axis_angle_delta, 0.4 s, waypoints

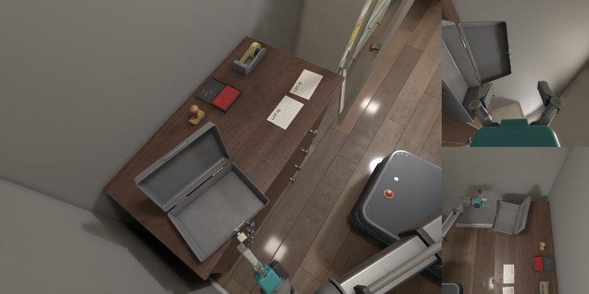R 600 742 172, 94 -21 28, -28 6 96, 70. Camera 554 767 766, 35 -29 -89, -79 -60 -11

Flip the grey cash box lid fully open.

done
